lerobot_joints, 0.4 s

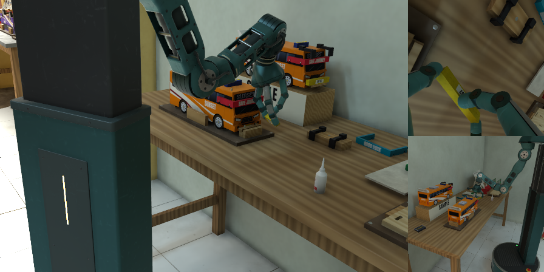R joints 24 18 101 21 -107 93, 475 -190 107, 6 -40 -91, -40 -85 35, 83, tips 0 -60 152, -16 -9 136, -62 36 152. Torso joints 725. Base. Camera -679 -536 481, 83 42 -36, 46 -89 3
{"j1.pos": 24.0, "j2.pos": 18.1, "j3.pos": 101.0, "j4.pos": 20.8, "j5.pos": -106.9, "j6.pos": 92.7, "grip.pos": 56, "thumb_x.pos": 0.0, "thumb_y.pos": -60.1, "thumb_z.pos": 152.4, "index_x.pos": -15.8, "index_y.pos": -9.1, "index_z.pos": 136.3, "middle_x.pos": -61.6, "middle_y.pos": 35.6, "middle_z.pos": 152.0, "t1.pos": 724.9, "forward.pos": 0.0, "left.pos": 0.0, "turn_left.pos": 0.0}

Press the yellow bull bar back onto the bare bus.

{"j1.pos": 28.1, "j2.pos": 17.5, "j3.pos": 102.8, "j4.pos": 28.0, "j5.pos": -97.0, "j6.pos": 124.3, "grip.pos": 46, "thumb_x.pos": -1.0, "thumb_y.pos": -32.1, "thumb_z.pos": 149.4, "index_x.pos": -16.1, "index_y.pos": -8.7, "index_z.pos": 136.2, "middle_x.pos": -19.6, "middle_y.pos": 20.6, "middle_z.pos": 150.0, "t1.pos": 724.9, "forward.pos": 0.0, "left.pos": 0.0, "turn_left.pos": 0.0}
